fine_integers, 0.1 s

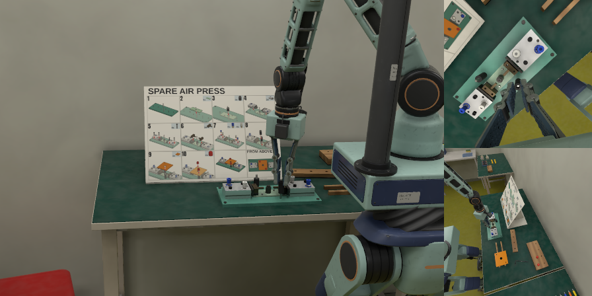R 275 237 76, 1 0 -100, -50 -86 0, 14. Base. Camera -1107 630 649, 93 -15 -33, -15 -99 3
27462,23657,7583,-30311,8155,-96,1384,0,0,0

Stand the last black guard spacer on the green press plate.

27520,23667,7034,-30313,8159,-93,0,2,-11,-3
